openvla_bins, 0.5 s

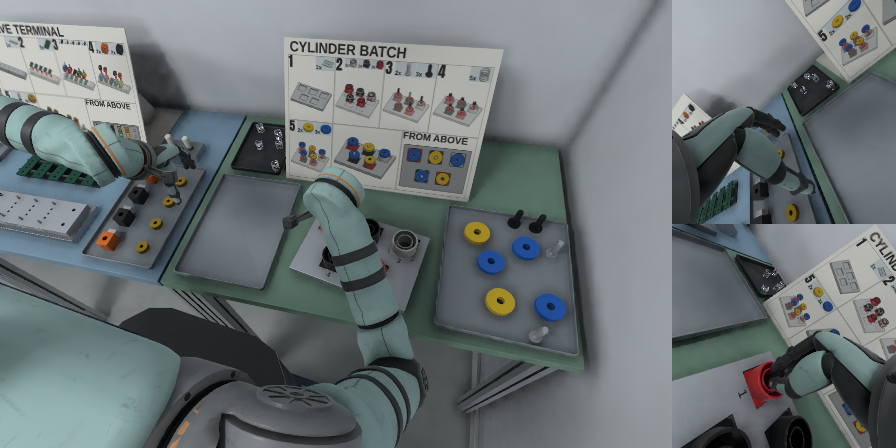R -10 -23 741, 8 55 83, -8 -83 55, 4, tips 12 28 104, 20 44 106, 5 45 105. L -302 -85 720, 9 55 83, -5 84 -54, 76, tips 13 6 104, 17 -83 105, 3 -83 105. Base. Camera 661, -8 -55 -83

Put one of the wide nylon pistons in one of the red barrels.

128 127 128 128 128 128 27 126 119 130 129 134 130 128 132 129 128 128 128 128 128 128 240 128 128 128 128 128 128 128 128 128 128 128 128
